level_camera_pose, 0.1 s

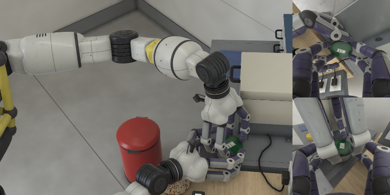R 161 1304 1050, 78 27 56, 58 0 -81, 113, tips 29 -70 235, 29 69 235, -29 70 235, -29 -70 234. L 176 1292 1063, 16 98 -13, 64 0 77, 70, tips 30 49 234, 29 -47 234, -29 -43 233, -29 44 233. Camera 1353, -7 69 72, 100 10 0
R540826513578527556558500419113t500500500i500500500m500500500r500500500 L544823516516598487564500577070t500500500i500500500m500500500r500500500

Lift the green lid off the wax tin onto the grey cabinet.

R534823508578527556558500419114m500499500 L544823516516598487564500577055t500495499i500508499m500502499r500497499
